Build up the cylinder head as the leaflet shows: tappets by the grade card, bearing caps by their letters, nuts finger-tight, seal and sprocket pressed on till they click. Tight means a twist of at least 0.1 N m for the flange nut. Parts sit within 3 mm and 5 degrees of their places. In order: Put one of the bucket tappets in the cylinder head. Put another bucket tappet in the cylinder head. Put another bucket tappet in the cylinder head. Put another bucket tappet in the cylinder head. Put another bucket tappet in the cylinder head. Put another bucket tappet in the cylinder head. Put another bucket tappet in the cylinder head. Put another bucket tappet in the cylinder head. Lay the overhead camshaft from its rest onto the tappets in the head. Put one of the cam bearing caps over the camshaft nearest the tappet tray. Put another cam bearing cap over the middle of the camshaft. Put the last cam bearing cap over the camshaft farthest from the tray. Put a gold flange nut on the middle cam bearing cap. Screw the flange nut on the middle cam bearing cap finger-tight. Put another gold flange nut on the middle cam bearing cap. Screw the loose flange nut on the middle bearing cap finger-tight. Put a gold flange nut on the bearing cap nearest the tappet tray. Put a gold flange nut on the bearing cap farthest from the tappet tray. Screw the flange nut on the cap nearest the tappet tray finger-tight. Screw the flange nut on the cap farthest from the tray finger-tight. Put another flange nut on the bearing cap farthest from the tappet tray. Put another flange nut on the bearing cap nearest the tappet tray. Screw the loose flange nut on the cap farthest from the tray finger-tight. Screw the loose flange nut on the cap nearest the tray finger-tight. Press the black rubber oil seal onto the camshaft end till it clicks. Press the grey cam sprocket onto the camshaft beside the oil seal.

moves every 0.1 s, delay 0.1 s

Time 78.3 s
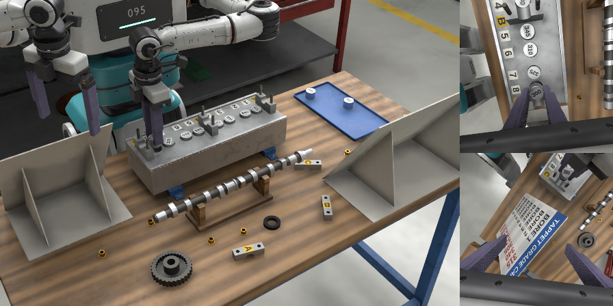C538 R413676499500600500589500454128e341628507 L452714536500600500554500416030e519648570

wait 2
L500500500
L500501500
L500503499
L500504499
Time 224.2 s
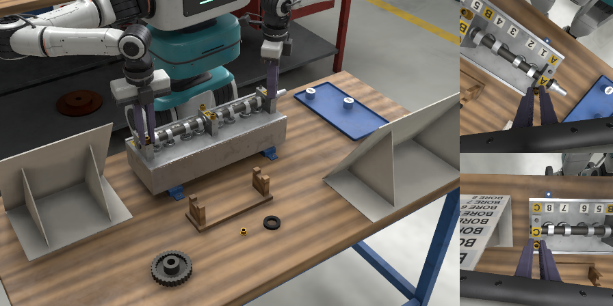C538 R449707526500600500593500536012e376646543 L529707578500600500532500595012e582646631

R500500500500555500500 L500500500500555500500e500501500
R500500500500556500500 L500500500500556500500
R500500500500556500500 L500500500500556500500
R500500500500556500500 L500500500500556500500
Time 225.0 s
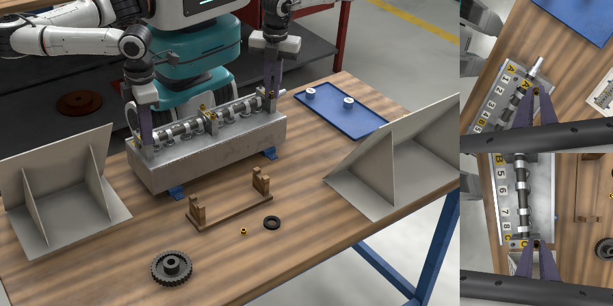C538 R449707526500600500528500404012e376646543 L529707578500600500592500461012e582649631

R500500499500556500500 L500500500500556500500
R500500499500556500500 L500500500500556500500
R500500499500556500500 L500500500500556500500
R500500499500556500500 L500500500500556500500e499499499
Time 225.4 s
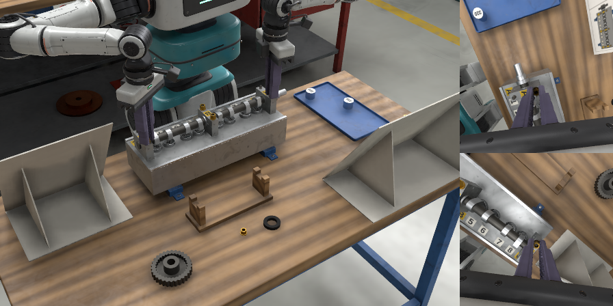C538 R449708526500600500447500415012e376646543 L529707578500600500532500405012e582650631

R500500499500556500500 L500500500500556500500
R500500499500556500500 L500500500500556500500
R500500499500556500500e500498501 L500500500500556500500
R500500499500556500500 L500500500500556500500
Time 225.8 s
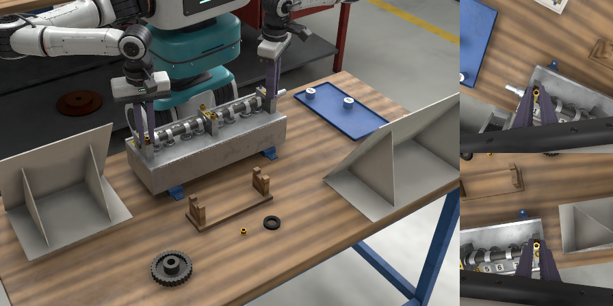C538 R449708527500600500402500483012e376646543 L529707578500600500450500413012e582650631

R500500499500556500500 L500500500500556500500
R500500499500556500500 L500500500500556500500e500500499
R500500499500556500500 L500500500500556500500
R500500499500555500500 L500500500500555500500
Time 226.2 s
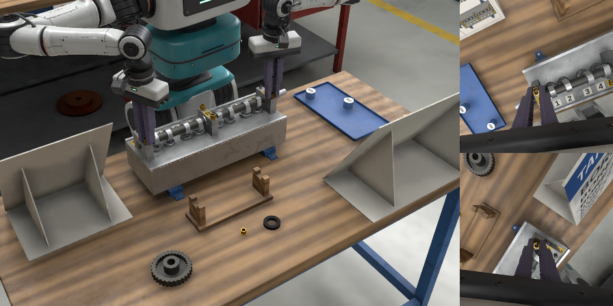C538 R449708527500600500421500562012e376646543 L529707578500600500402500479012e582651630

R500500499500549500500 L500500500500549500500
R500500499500540500511 L500500500500541500511
R500500499500524500500 L500500500500524500500
L500500500500508500500
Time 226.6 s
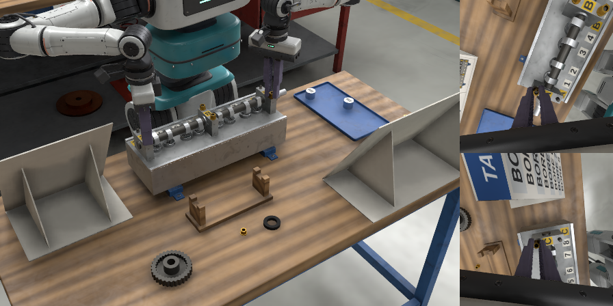C538 R449708526500600500482500598012e376646543 L529707578500600500413500550012e581652630

R500500500500501500500
R500500500500497500500 L500500500500497500500
R499500500500483500500 L500500500500483500500e501497500
R499500500500467500500e500497501 L500500500500467500500e501497500
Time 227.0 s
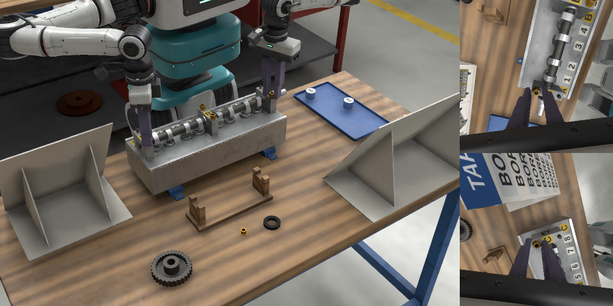C538 R449708526500600500489500599023e376646543 L529707578500600500417500555023e581652630

R500500500500454500500 L500500500500454500500
R501500500499447500500 L500500500500447500500
R500501501500445500500 L500501500500445500500e501498500
R500500500500444500500 L500500499500444500500
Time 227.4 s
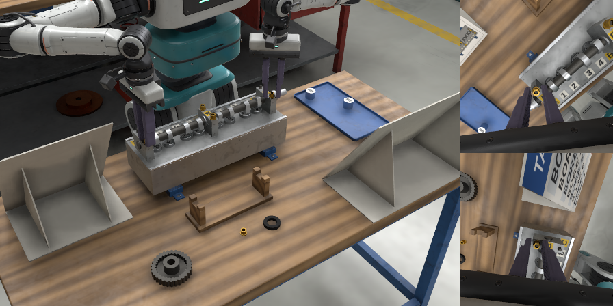C538 R449708526500600500432500573023e376645543 L529707578500600500400500495023e582652630

R500499500500444500500 L500500500500444500500
R500500500499444500500 L500499500500444500500e500498500
R500500500499444500500 L500500500500444500500
R500500500500445500500 L500500500500444500500
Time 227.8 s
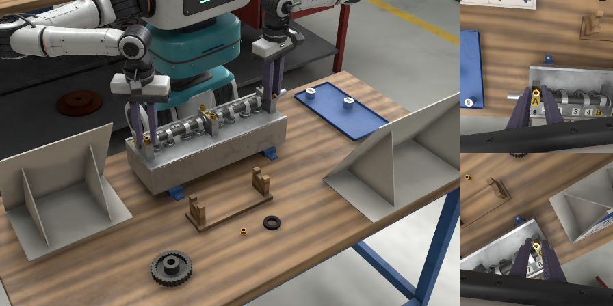C538 R449708526500600500400500498023e376646543 L529707578500600500437500422023e582651631

R500500500500445500500e501498501 L500500500500445500500e500495501
R500500500500444500500 L501500500500445500500
R500499500500444500500 L500500500500444500500
R500500500500444500500 L500500500501444500500
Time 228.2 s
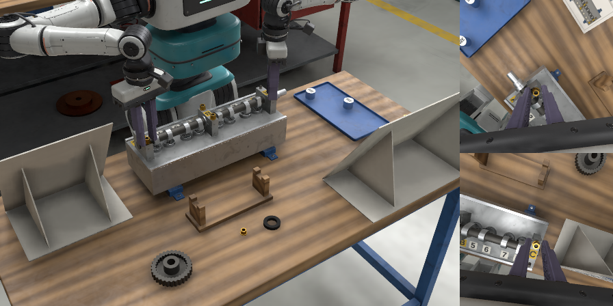C538 R449708526500600500434500424023e376646543 L529707578500600500516500401023e582649631

R500500500500444500500 L500500500501444500500
R500501500500444500500 L500500500500444500500e500497500
R500500500500444500500 L500500500500444500500
R500500500499444500500 L500500500500444500500
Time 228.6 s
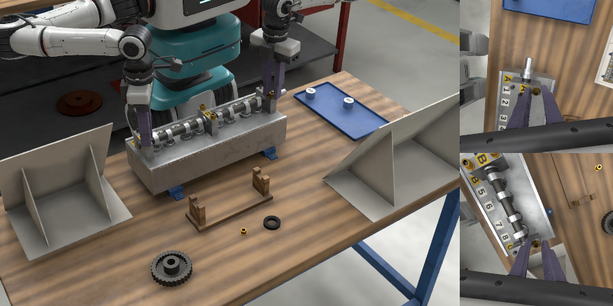C538 R449708526500600500513500401023e376646543 L529707578500600500584500446023e582649631

R499500500499444500500 L500500501500444500500e500495501
R500500500500444500500e501499501 L500500500500444500500
R500500500500445501500 L500499500500444500500
R501499499500445500500 L500499500500444500500
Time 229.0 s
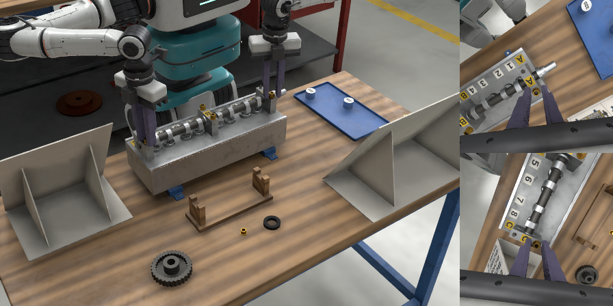C538 R449708526500600500583500444023e376647543 L529708578500600500596500527023e582647631

R500501500500444500500 L500501500500445501500
R499500500500445500500 L500500500500446501500
R499500501500451501500 L500500500500451500500
R500500500500459501477 L500500500500459500477
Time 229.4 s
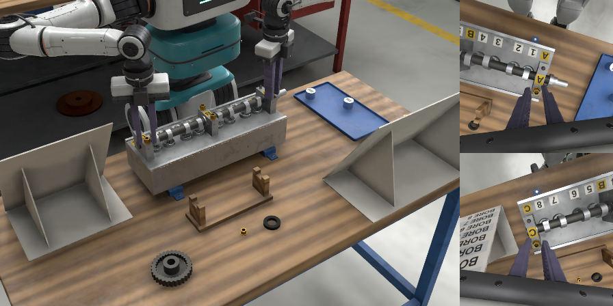C538 R449708526501600500597499523023e376646543 L529707578500600500545500589023e582646631

R501500499500476500500 L500500500500476500500
R500500500500492500500 L500500500500492500500
L500500500500499500500
hold
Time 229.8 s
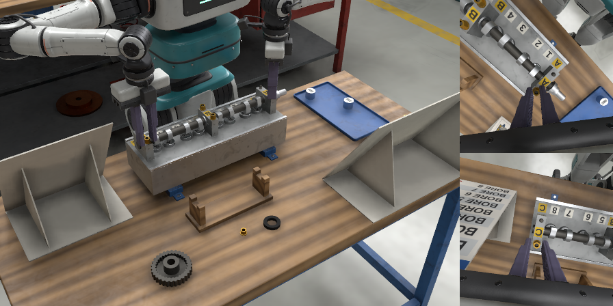C538 R449708526500600500581500558017e376646543 L529707578500600500507500600013e582646631

hold
hold
hold
R500500500500518500500 L500500500500518500500
R500500500500537500500 L500500500500537500500e499499499
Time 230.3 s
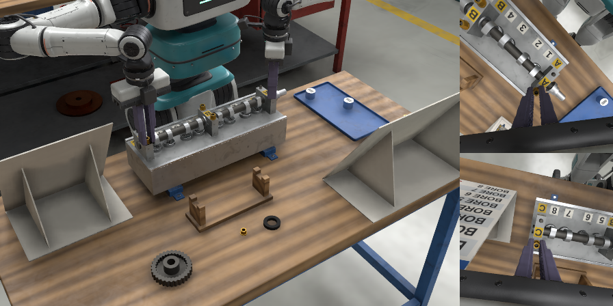C538 R449708526500600500583500556012e376646543 L529707578500600500510500599012e582646631

R500500500500549500500 L500500500500549500500
R500500500500555500500e499497502 L500500500500555500500
R500500500500558500500 L500500500500558500500
R500500500500559500500 L500500500500559500500
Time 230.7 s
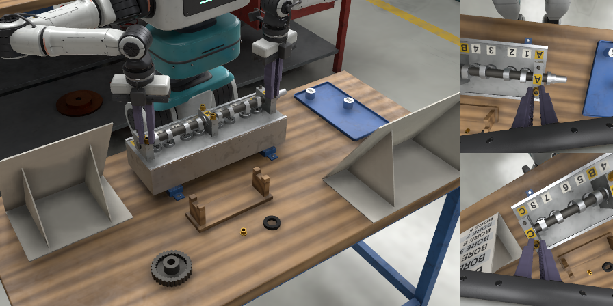C538 R449708526500600500599500483012e376646543 L529708578500600500576500565012e582647631

R500500500500559500500 L500500500500559500500e500500500
R500500500500559500500 L500500500500559500500
R500500500500559499500 L500500500500559500500
R500500500500559499500 L500500500500559500500
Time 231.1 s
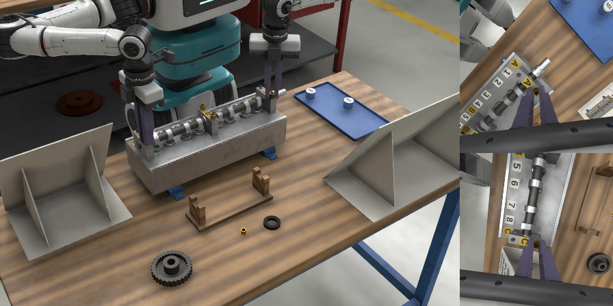C538 R449708526500600500549500413012e376646543 L529708578500600500598500482012e582648631

R500500500500559500500e501498500 L500500500500559500500
R500500499500559500500 L500500500500559500500
R500500499500559500500 L500500500500559500500
R500500499500559500500 L500500500500559500500e500501500
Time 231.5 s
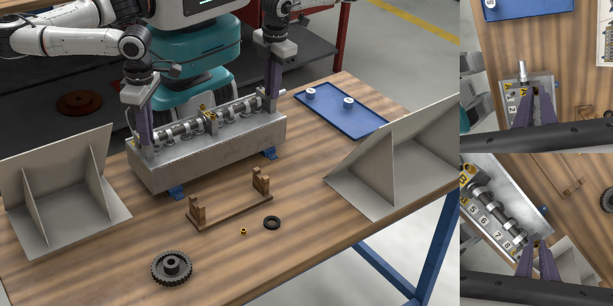C538 R449708526500600500464500407012e376646543 L529708578500600500548500412012e582650631

R500500499500559500500 L500500500500559500500
R500500499500558500500 L500500500500558500500
R500500499500553500500 L500500500500552500500
R500500499500546500500 L500500500500546500500e500500500
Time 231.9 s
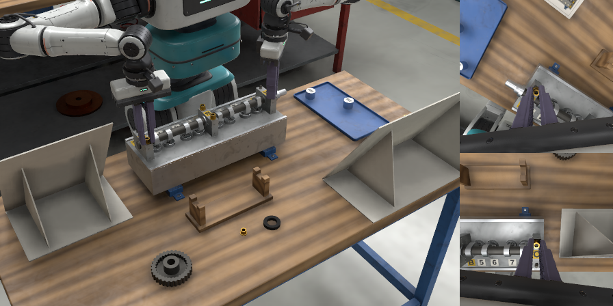C538 R449708527500600500405500468012e376646543 L529708578500600500464500407012e582651630

R500500499500541500500 L500500500500541500500
R500500499500538500500 L500500500500538500500
R500500499500535500500 L500500500500534500500
R500500499500531500500 L500500500500531500500
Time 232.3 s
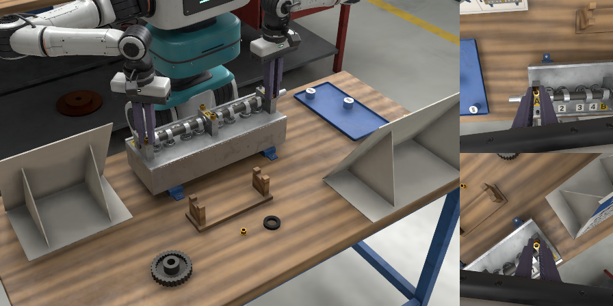C538 R449708527500600500404500527012e376646543 L529708578500600500418500443012e582651631

R500500499500525500500 L500500500500525500500
R500500499499519500500 L500500500500519500500
R500500500499511500500 L500500500500511500500
hold
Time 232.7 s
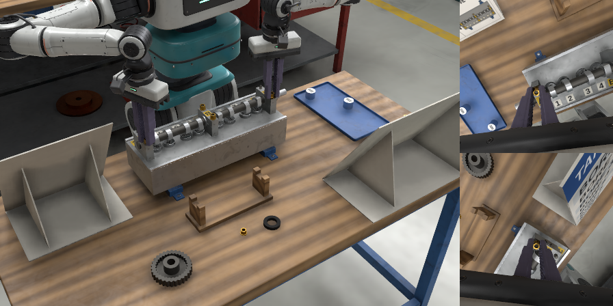C538 R449708526500600500417500556013e376646543 L529708578500600500404500472013e582652630

hold
R500500500501501500513 L500500500500501500513
hold
R500500500500500500500
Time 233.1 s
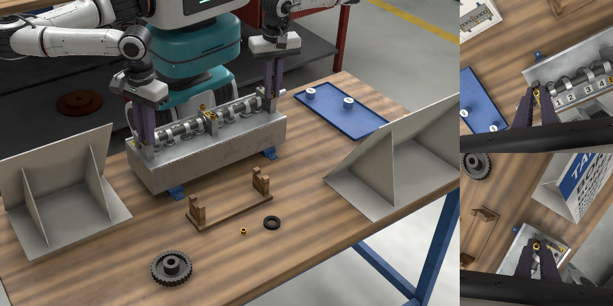C538 R449708526500600500418500558013e376646543 L529708578500600500403500474013e582652631

hold
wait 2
R500499500 L500499500
R501492500 L501492500
R504485498500499500500 L504485501500499500500
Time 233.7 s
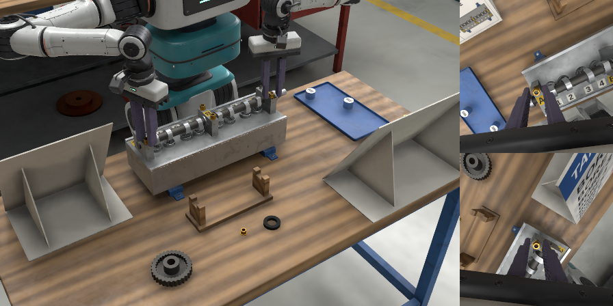C538 R449708526500600500418500558026e376646543 L529708578500600500403500474026e582652630

R514483490500495500500 L519484505500496500500
R526486482500487500500 L537490509500490500500
R532496479500473500500 L550503513500476500500
R531506479500461500500 L556515515500463501500
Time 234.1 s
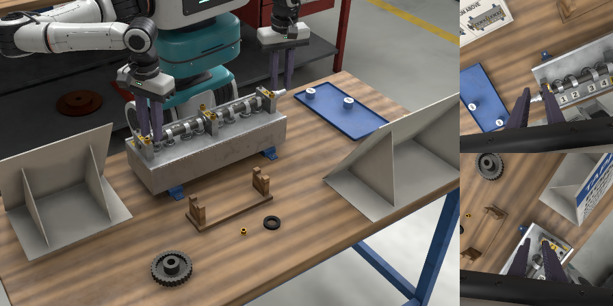C538 R455701522500600500413500550026e382642539 L537702580500600500405500467026e586649636

R529511479500455500500e529492485 L557520515500458500500
R529511479499454499500e529493487 L557520515501457500500
R529510478499454499500 L558520515501457500500
R529511479499454499500 L558521516500457499500e509506536
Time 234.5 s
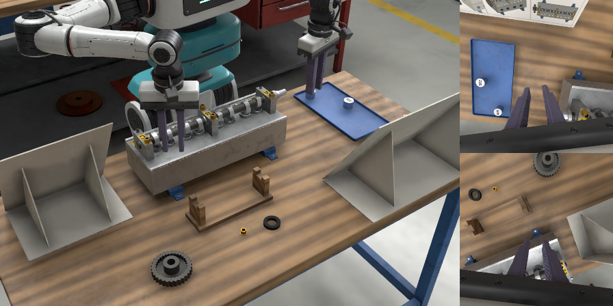C538 R468705513500600501401500489026e396638531 L562709587499600500440500420026e594654654

R529511479499454499500 L558521515500457499500e506505531
R529511479499454500500 L558520515500458500500e504505526
R529512479499454500500 L558520515500458499500e503504523
R530512479499454499500 L558521515500457499500
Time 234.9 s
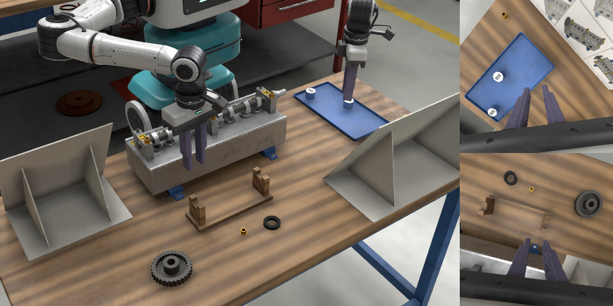C538 R481709504500600500431500428026e410638527 L587718593499600500502500400026e597657668

R530510479499454499500 L558520515500457499500
R529510479499454500500 L558520515500457499500
R529512479500454500500e536506499 L557520515500458499500
R529516479500457499500e538509500 L554519514500461499500
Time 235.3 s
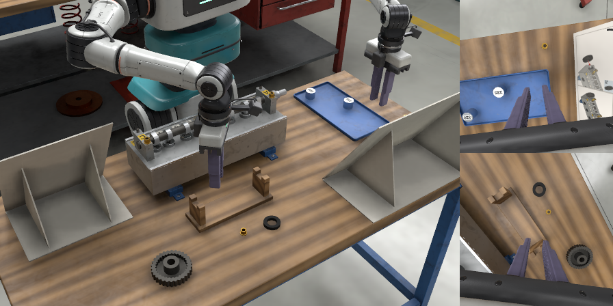C538 R494714495500600500493500400026e425642524 L612727600499600500562500422026e597660674

R529528479499473499500e541516502 L544520511500472499500
R528541480 L533520507500484499500
R518545486 L518518504
R508540493499500500500 L506514501500499499500
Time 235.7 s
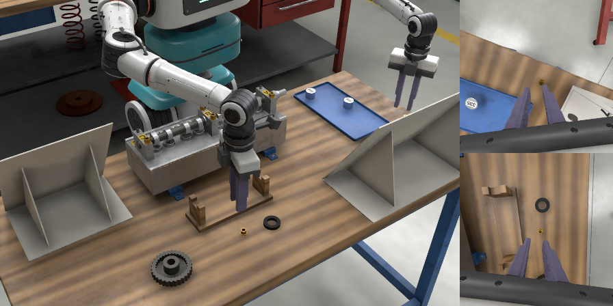C538 R506726486500600501533501406026e444649526 L632736606499600500590501456026e597662671

R502528498
R500518499 L500502499
R499508499
L500500500
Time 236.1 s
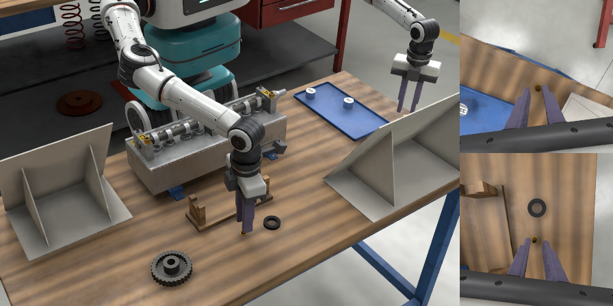C538 R508739484500600500534500406026e449656527 L634740606500600500590500457026e596663670

R500500500
hold
R500501500500502500500 L500501500500499500500
R500502501500512500500 L501506499500495500500
